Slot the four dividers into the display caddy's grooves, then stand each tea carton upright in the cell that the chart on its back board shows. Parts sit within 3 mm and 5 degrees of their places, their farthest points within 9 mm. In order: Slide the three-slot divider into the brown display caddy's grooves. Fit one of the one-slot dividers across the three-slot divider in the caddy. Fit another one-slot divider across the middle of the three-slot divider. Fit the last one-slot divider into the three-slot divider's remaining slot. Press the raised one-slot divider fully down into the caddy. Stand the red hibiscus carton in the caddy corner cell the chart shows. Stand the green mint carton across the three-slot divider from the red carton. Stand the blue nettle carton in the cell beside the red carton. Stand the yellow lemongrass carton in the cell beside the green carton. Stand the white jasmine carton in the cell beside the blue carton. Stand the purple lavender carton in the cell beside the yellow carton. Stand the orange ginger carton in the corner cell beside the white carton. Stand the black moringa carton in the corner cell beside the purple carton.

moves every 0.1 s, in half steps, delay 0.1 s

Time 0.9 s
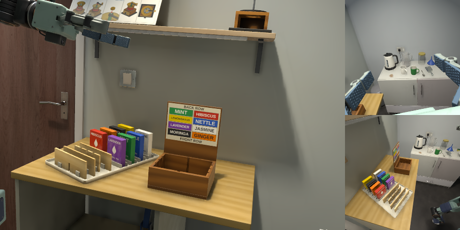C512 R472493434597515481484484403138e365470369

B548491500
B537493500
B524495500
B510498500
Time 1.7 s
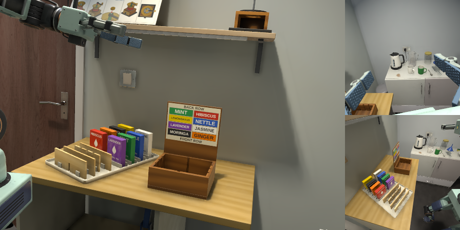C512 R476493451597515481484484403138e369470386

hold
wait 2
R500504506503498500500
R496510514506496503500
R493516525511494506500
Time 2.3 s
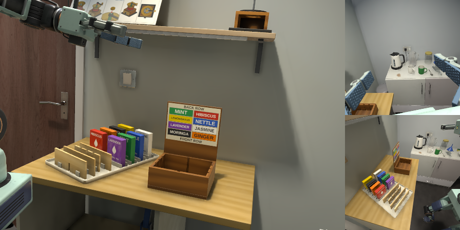C512 R476494452597516482485485402138e369470386

R490522536518492508500
R485528546521490511500e520498493
R477534556526486514500e526500490
R471540567530484518500e525500491
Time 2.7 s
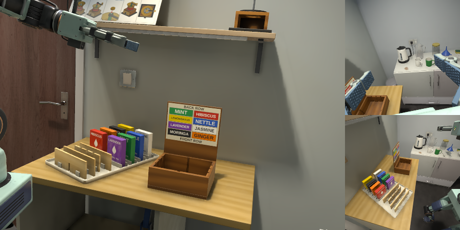C512 R473499461597525492492498400138e373470385

R461546576534484523500e526500493
R450548585538482527500e531500493
R437550592541482530500e536498492
R429548594538480533500e540498496
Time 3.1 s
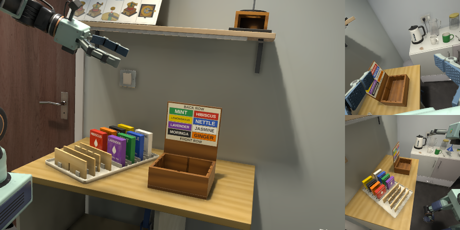C512 R463509478590541513503525403138e380470384

R443536598525476531500e545494505
R483516594505468517500e551488521
R525500588486462502500e554484532
R548494583475460490500e550484541
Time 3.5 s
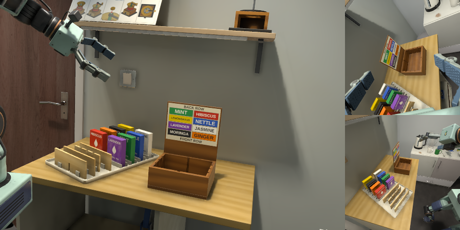C512 R454515499578553535516537408138e390467389

R556492579473458482500e544484546
R558492579471458477500e539486549
R558490579469458472500e534486553
R559490577468458467500e527488557
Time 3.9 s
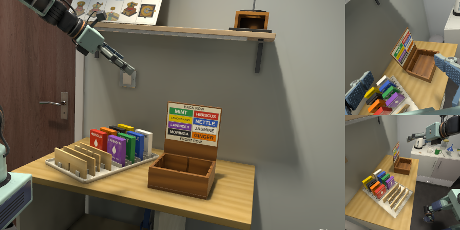C512 R466514517572552546546513412138e399463401

R559486574466458463500e520488558
R556488571460454453500e510490561
R535516565444440438500e486488562
R488554567439428436500e469490561
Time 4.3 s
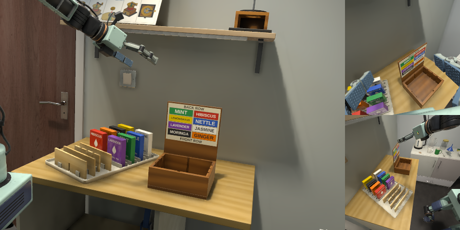C512 R478512533570544556571471435138e400461415

R429580580450422454500e469492558
R387594586459420472500e473496560
R366612573461420487500
R358632543458422495500
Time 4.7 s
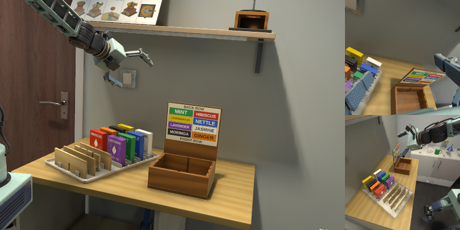C512 R460530551545549574575434497138e393459428

R358640510455426501500
R382632486457438509500
R426602486465458518500
R466566501473476524500
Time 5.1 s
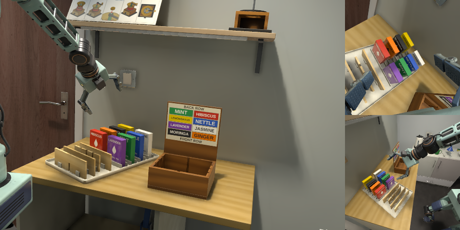C512 R434556553510570571565442548138e391460439

R488544508476486524500e481524593
R494532508479490522500e477528588
R491524505481492517500e479530578
R492520500481494515500e480532570
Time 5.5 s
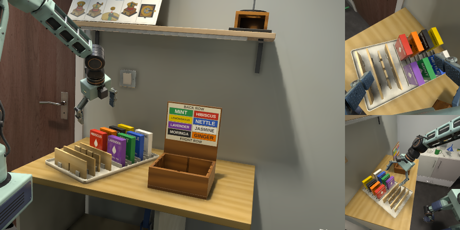C512 R429568554487583555566466567138e386467462

R490516498482494513500e480532564
R489514497482494513500e483534559
R487512495482494510500e485534552
R489508494484494509500e484532545
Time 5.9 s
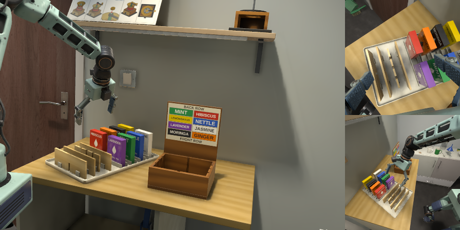C512 R427572554476588541565483574138e382474475

R489504494485494508500e484528539
R490504492487496506500e487526533
R492504494488496505500e489522526
R492502494490496504500e490518522
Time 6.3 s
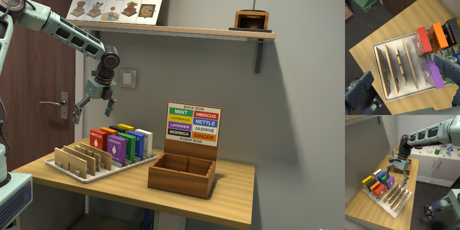C512 R424573552470590531563495577138e379480482

R493502495491498502500e492514515
R494502497496498501500e494510511
hold
R499500499499500501500
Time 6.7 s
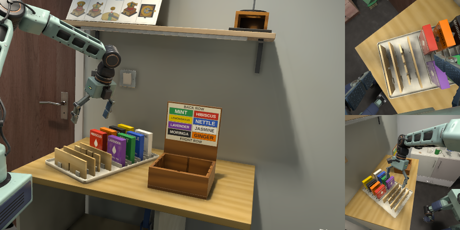C512 R423573551468591525562499579138e377482485

hold
hold
R501502501500500500460
R501506501500500500460
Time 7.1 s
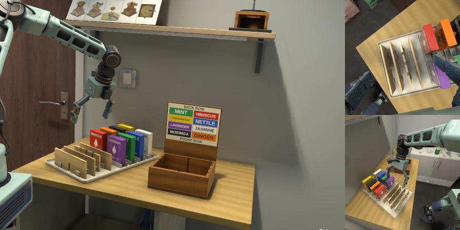C512 R423573551468591525562500579138e377482485

R500512500500500500460
R500518500501500499460
R500524500501500499460
R499530499500500500460
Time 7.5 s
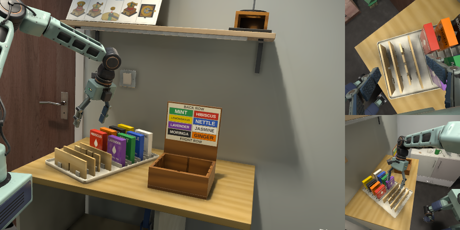C512 R423576551468591525562500579095e377483486

R500536500500500500460
R500540500500498500460
R500542500500498500465
R500542500
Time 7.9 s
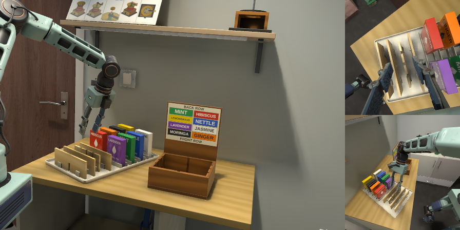C512 R423584551468591525561500579037e378486489

R500536500e498518515
R500530500
R500526500
R501520499
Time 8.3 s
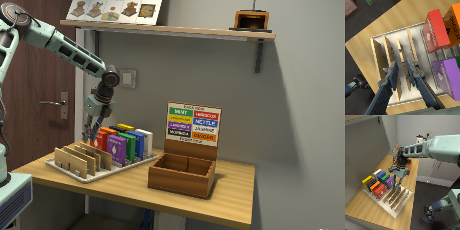C512 R423592551468591525561500579023e378489492

R499512499
R499508501
R500504500
hold
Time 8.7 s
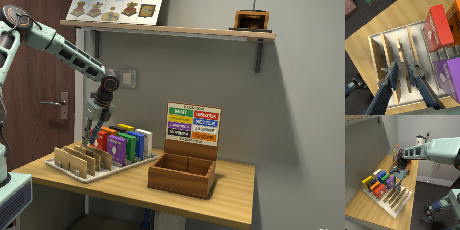C512 R423595551468591525561500579023e379490493

hold
hold
R499506501
R499512501
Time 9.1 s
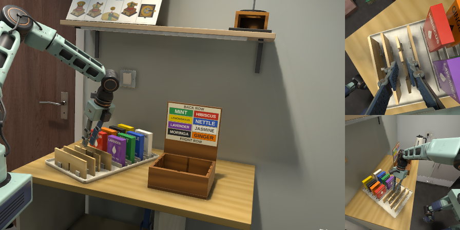C512 R423595551468591525561500579023e379491493

R499522501
R497532503
R496536504
R497534503
